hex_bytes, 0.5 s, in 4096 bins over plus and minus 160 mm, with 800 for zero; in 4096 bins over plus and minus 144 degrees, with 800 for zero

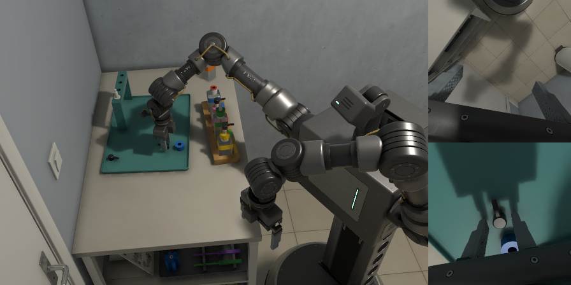R -239 1261 1261, 0 100 0, 21 0 98, 37. L 85 998 671, 0 100 0, 58 0 -82, 110. Base. Camera 1289, -3 71 71, 100 4 0

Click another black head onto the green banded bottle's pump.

80380584D800800800AA0800800800800800800000800800800
